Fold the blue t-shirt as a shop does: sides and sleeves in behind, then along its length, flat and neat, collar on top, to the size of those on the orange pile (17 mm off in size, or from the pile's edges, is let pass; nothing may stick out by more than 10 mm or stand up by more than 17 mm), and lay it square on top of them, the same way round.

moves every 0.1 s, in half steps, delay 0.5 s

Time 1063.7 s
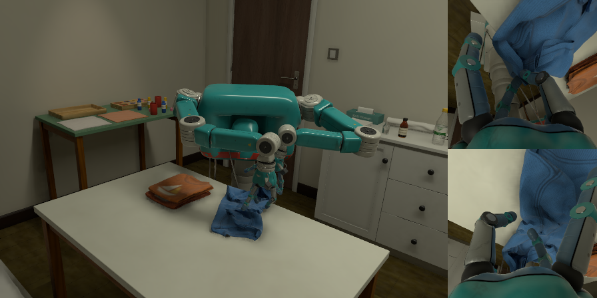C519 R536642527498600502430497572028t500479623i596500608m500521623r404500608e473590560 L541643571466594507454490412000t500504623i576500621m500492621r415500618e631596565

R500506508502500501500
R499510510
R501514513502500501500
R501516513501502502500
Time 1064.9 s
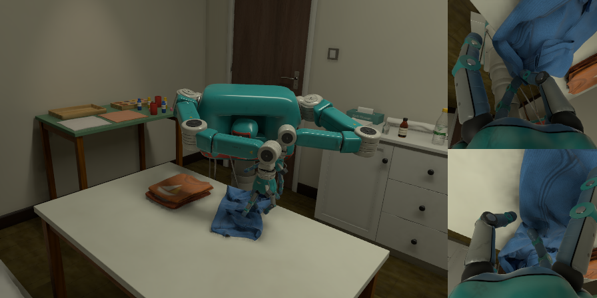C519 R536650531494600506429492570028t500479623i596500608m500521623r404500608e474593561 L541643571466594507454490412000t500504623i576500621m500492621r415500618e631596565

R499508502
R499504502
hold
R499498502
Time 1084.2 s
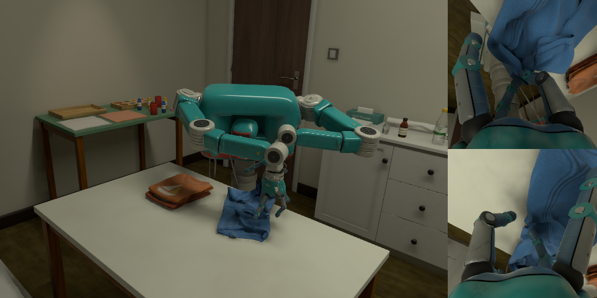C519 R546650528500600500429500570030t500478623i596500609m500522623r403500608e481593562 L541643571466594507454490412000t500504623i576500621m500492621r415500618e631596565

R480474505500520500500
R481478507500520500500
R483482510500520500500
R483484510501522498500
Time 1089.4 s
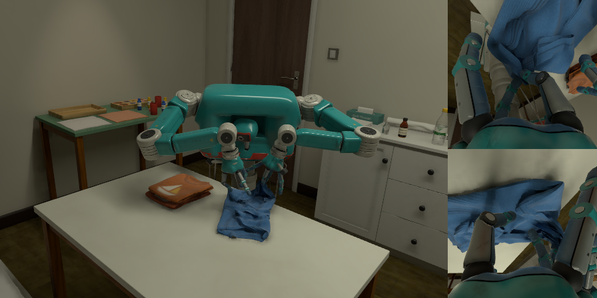C519 R514642556520598508587479544030t500478623i596500609m500522623r403500608e434606566 L541643571466594507454490412000t500504623i576500621m500492621r415500618e631596565

R500518508504508495500
R500516506
R501514504501502498500
R501510504501502498500
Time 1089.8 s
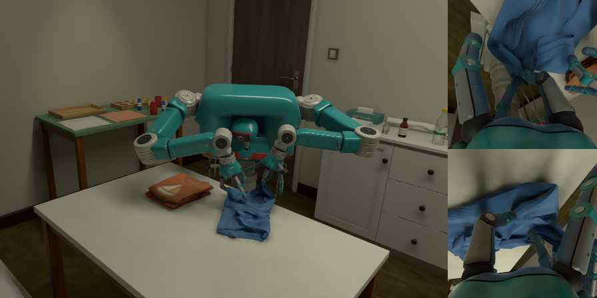C519 R514646559527596509590472534030t500478623i596500609m500522623r403500608e430612570 L541643571466594507454490412000t500504623i576500621m500492621r415500618e631596565

R499508504
R499506502
R500502500
hold
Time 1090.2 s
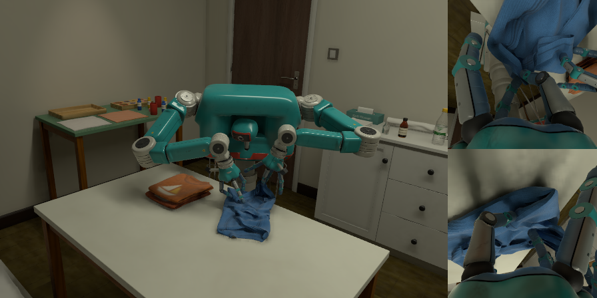C519 R514651561531594509590467527030t500478623i596500609m500522623r403500608e428616573 L541643571466594507454490412000t500504623i576500621m500492621r415500618e631596565

R499498502
hold
R499498502500502500500
hold
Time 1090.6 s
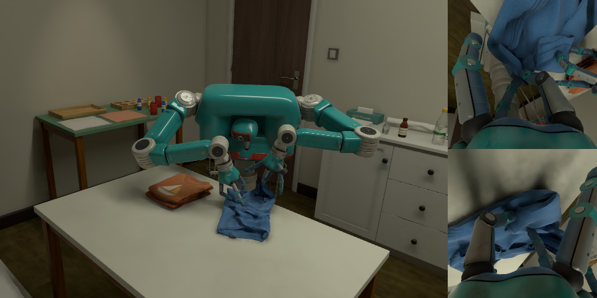C519 R514654561532594509590466526030t500478623i596500609m500522623r403500608e427617574 L541643571466594507454490412000t500504623i576500621m500492621r415500618e631596565

hold
R501498502503500490500t500504500m500495500
R503498503504500485500t500505500
R503500503504500487500t500505500m500494500
R505500504503500490500t500505500m500494500
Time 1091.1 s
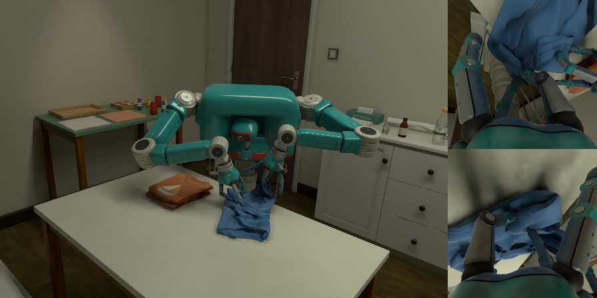C519 R514654561532594509591466525030t500478623i596500609m500522623r403500608e427617574 L541643571466594507454490412000t500504623i576500621m500492621r415500618e631596565

R505500504502500494500t500505500m500494500
Rt500505500m500494500
R503500503t500505500m500494500
R506500502t500505500m500494499
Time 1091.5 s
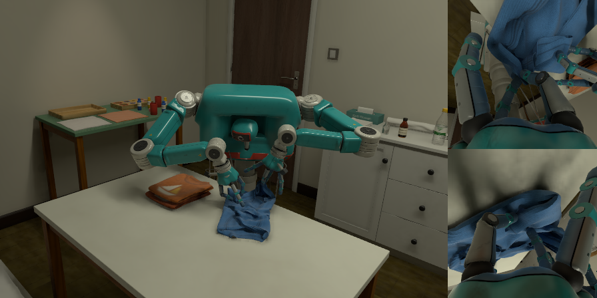C519 R515654561539591511588459524023t500482623i596500609m500518623r403500608e425619576 L541643571467594507454490412000t500504623i576500621m500492621r415500618e631596565

R504498501499500504500t500505500m500493499
R501496502497500510500t500505500m500493499
R499496502497500510500t500506499
R499498502498500508500t500507499m500492501
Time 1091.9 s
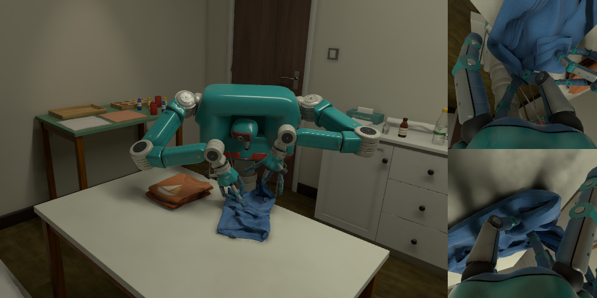C519 R516654562542590512586456524011t500488623i596500609m500512624r403500608e425621577 L541643571466594507454490412000t500504623i576500621m500492621r415500618e631596565

hold
Rt500511494i499500500m500483490r502500502
Rt500519488i497500503m500469480r505500504
Rt500525482i495500504m500461471
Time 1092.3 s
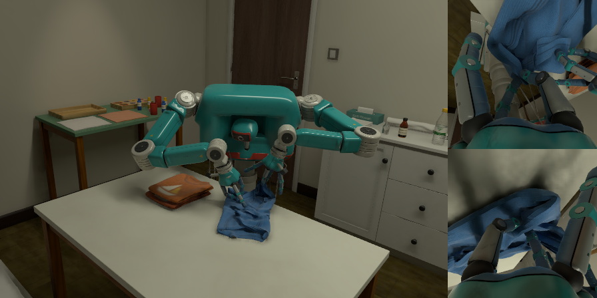C519 R516654562539591511588459524004t500491624i596500609m500509624r403500608e426620576 L541643571467594507454490412000t500504623i576500621m500492621r415500618e631596565

Rt500524483i495500504m500461472r505500504
Ri495500504r505500504
Ri495500504r505500504
Ri494500504r506500504
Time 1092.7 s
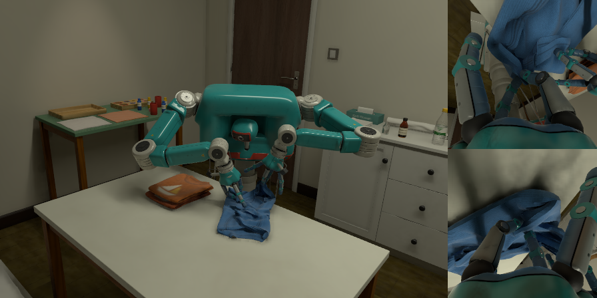C519 R516655562536593510589462525001t500493625i595500610m500508627r404500609e427619575 L541643571466594507454490412000t500504623i576500621m500492621r415500618e631596565

Ri494500504r506500504
Ri494500504r506500504
Ri494500503r506500503
R500500500
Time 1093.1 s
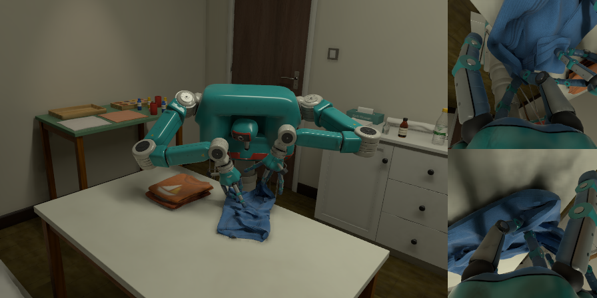C519 R516654562536593510589462525001t500493625i590500613m500507627r409500613e427619575 L541643571466594507454490412000t500504623i576500621m500492621r415500618e631596565

Rr503500502
Ri496500502r504500502
R499498502i496500502
Rr502500501
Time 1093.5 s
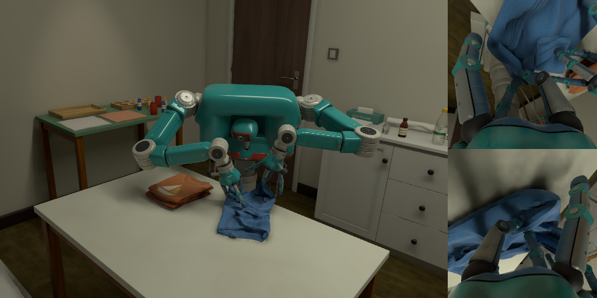C519 R516654562536593510589462525001t500493625i584500618m500507627r417500618e427619575 L541643571466594507454490412000t500504623i576500621m500492621r415500618e631596565

R499496502r501500500
R499494502498498501500r501500500
R499492502
R499490504497498503500r501500500
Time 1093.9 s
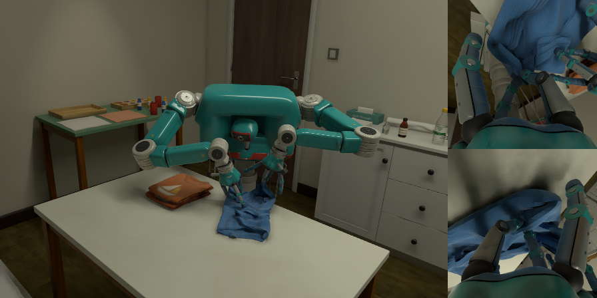C519 R516655562536593511589462525001t500493625i578500621m500507627r421500621e427619575 L541643571466594507454490412000t500504623i576500621m500492621r415500618e631596565

R497488503495496503500
R498486506495496505500
R498484506495496505500
R498482506495494505500
R496482505495494505500
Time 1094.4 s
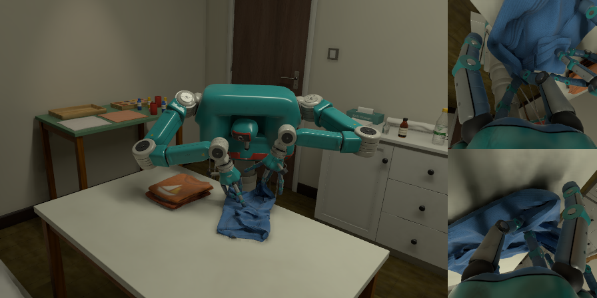C519 R516654562536593510589463526001t500493625i576500622m500507627r424500622e427619575 L541643571466594507454490412000t500504623i576500621m500492621r415500618e631596565

R498482506495496505500
R499484504495496505500
R499486504497496503500
R499488504497496503500
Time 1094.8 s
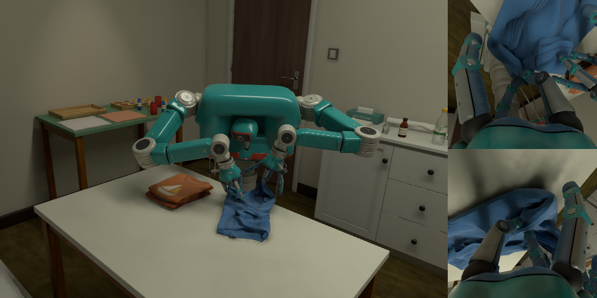C519 R515652563533594508590466529001t500493625i576500622m500507627r425500622e428617573 L541643571467594507454490412000t500504623i576500621m500492621r415500618e631596565

R499490504
hold
hold
hold
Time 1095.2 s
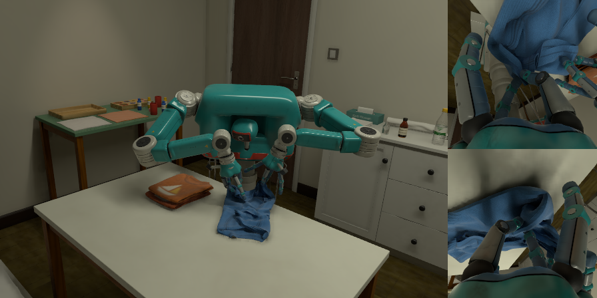C519 R515648563529596504589471534001t500493625i576500622m500507627r425500622e429614571 L541643571466594507454490412000t500504623i576500621m500492621r415500618e631596565

hold
hold
R498492506498498501500 L499494502
R499486510 L499490502
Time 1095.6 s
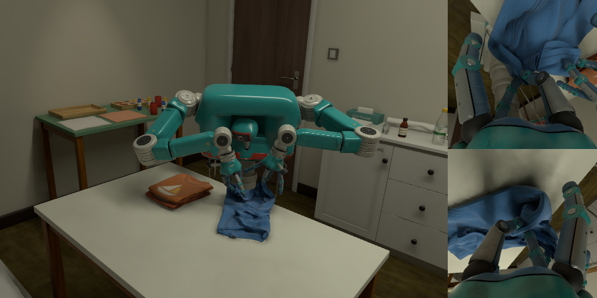C519 R515647564528596504589473536000t500493625i576500622m500507627r425500622e429612570 L541643571466594507454490412000t500504623i576500621m500492621r415500618e631596565

R499482512499498502500 L502484501499500498500
R498478514499498502500 L502480501
R497472518499498504500 L502476501501500498500
R497468518498496506500 L504474501501500498500
R497466518499496504500 L504472499499500496500
R496464515497496503500 L504468499
R497462512496496505500 L504468499499500498500
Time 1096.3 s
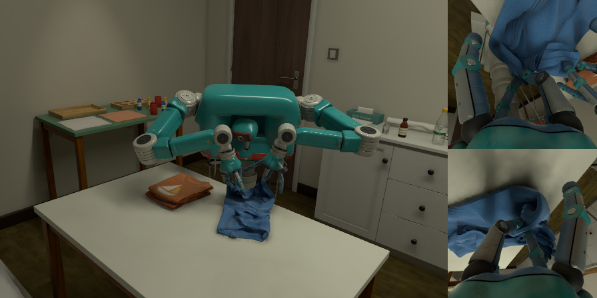C519 R514645565526596503589474538000t500493625i576500622m500507627r425500622e430611570 L541642571467594507454490412000t500504623i576500621m500492621r415500618e631595564

R500462508498496506500 L507468498499500496500
R501462504499496504500 L506466493
R498462499 L503466490501500498500
R499460498499498502500 L502466486499500498500
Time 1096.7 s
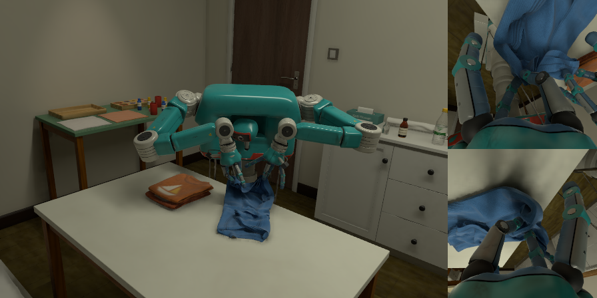C519 R514639568524597503589477540000t500493625i576500622m500507627r425500622e431607568 L542638571469595507454491412000t500504623i576500621m500492621r415500618e631591564

R497460495499498502500 L499464481499500498500
R496462491498498501500e494456492 L498464479
R495462488498498499500e489444495 L497468474501500498500
R495466488499498502500e493458496 L497472472499500498500
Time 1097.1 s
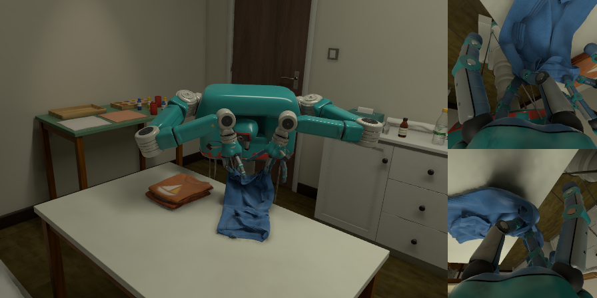C519 R513631570520598502588481543000t500493625i576500622m500507627r425500622e433602565 L543630569471596506453492412000t500504623i576500621m500492621r415500618e630587563

R495474488499498502500 L497476472499500498500
R494480484 L497480472
R493482479 L497484472499500498500
R495484474 L496488470
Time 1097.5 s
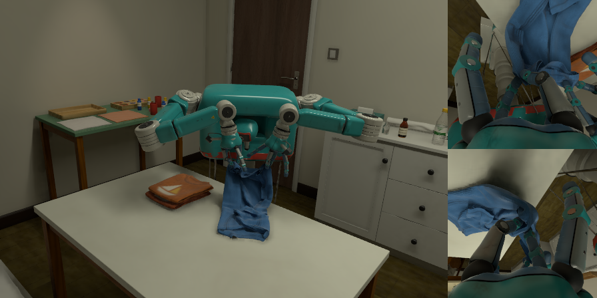C519 R512623569519598501588482545000t500493625i576500622m500507627r425500622e433594563 L543623565473596506453492412000t500504623i576500621m500492621r415500618e629582562

R494486469498500501500 L495488467
R493488465 L495488465
R494490463499500502500 L495490467
R494492463 L495494467499500498500
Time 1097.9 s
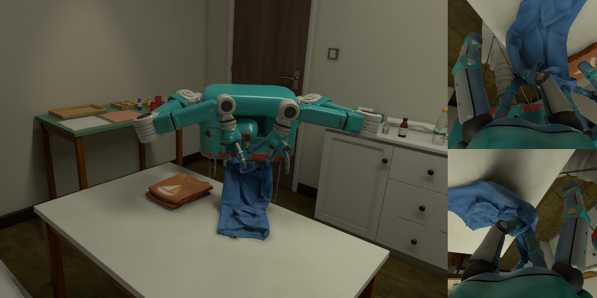C519 R511617566519598501587483546000t500493625i576500622m500507627r425500622e432588563 L542618559474596506453493412000t500504623i576500621m500492621r415500618e628579561

R495494465499500502500 L495496465
R493496465 L493496465
R495500465 L493500465
R493502465 L495502465
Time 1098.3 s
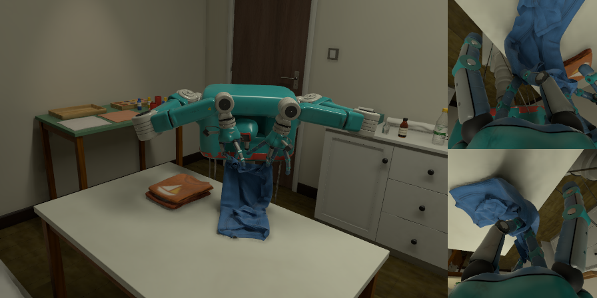C519 R510614559518598500587484546000t500493625i576500622m500507627r425500622e431586563 L541616551475597505453493412000t500504623i576500621m500492621r415500618e625578560

R493504465 L495504465
R493506465 L493506465
R495508467498500501500 L493508465
R493508467 L495510465
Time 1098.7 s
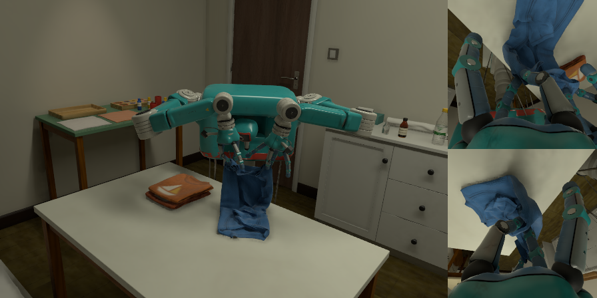C519 R508614550517599501587484546000t500493625i576500622m500507627r425500622e432585563 L540615543476597505453493412000t500504623i576500621m500492621r415500618e622577559

R493510467 L495510467
R494512469 L494510469
R495512472 L493512471
R495514472 L495516472
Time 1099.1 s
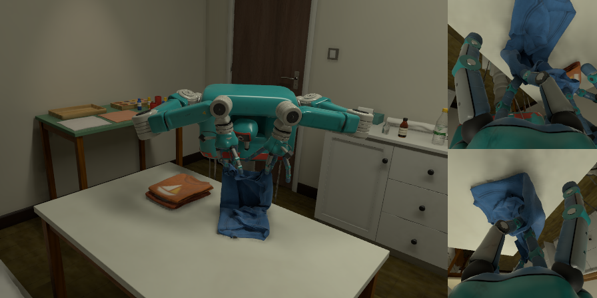C519 R507615542517598501587484546000t500493625i576500622m500507627r425500622e432586563 L539617535476597505453493412000t500504623i576500621m500492621r415500618e618578558

R495518474 L495520472
R494520476 L497520474
R496520478 L496520478
R497518482 L497516482
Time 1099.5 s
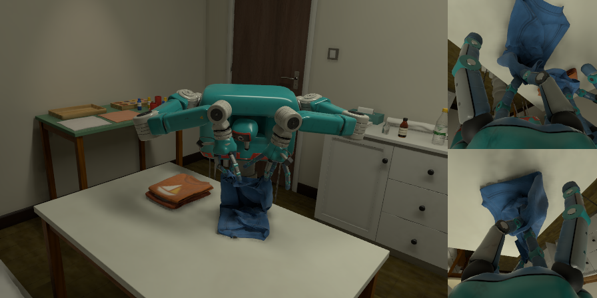C519 R506618535517599500587485546000t500493625i576500622m500507627r425500622e433586562 L537619527476597505453493412000t500504623i576500621m500492621r415500618e614579557

R497514487 L497514487
R498510491 L499512489
R498508493 L500508494
L499502498
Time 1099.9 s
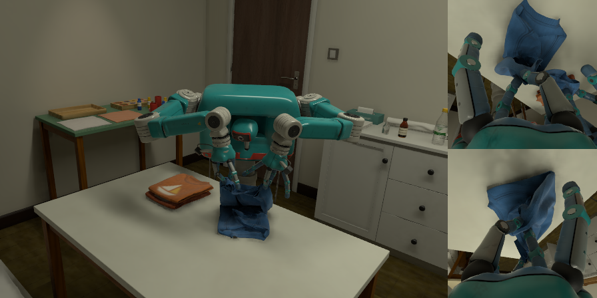C519 R505622529517599501587485546000t500493625i576500622m500507627r425500622e434588562 L536623521476597505453493412000t500504623i576500621m500492621r415500618e610581556

hold
hold
hold
hold
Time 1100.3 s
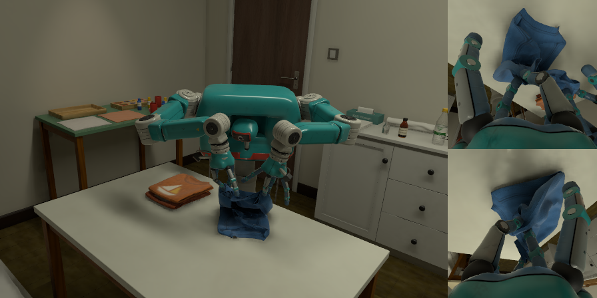C519 R504626525517599500587485546000t500493625i576500622m500507627r425500622e434590562 L536628517476597505453493412000t500504623i576500621m500492621r415500618e608583556

hold
hold
R501494502
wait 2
R499498502
hold
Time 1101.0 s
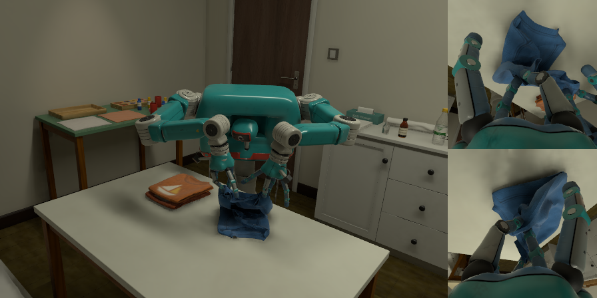C519 R504627524517599500587485546000t500493625i576500622m500507627r425500622e434590562 L535629516476597505453493412000t500504623i576500621m500492621r415500618e607583556

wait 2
R500500500 L500500500
R499504496 L499504498
R500510494 L499508496
R500512492 L500510492501498498500
R499516489 L501514490
R499518487 L499516489501498498500
